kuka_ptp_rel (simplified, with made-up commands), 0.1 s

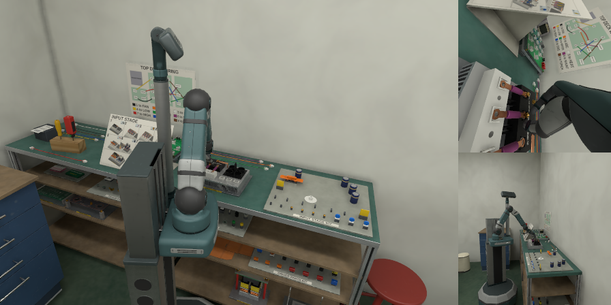R joints -88 23 122 -15 -41, 93 555 98, 41 30 -86, -49 87 7, 8, tips 15 30 124, 15 63 125, 7 43 74. Torso joints 608. Base. Camera 180 -843 867, 1 89 -45, 100 1 4

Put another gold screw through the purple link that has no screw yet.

PTP_REL {A1 1.91, A2 -1.33, A3 1.45, A4 -0.05, A5 -0.12}
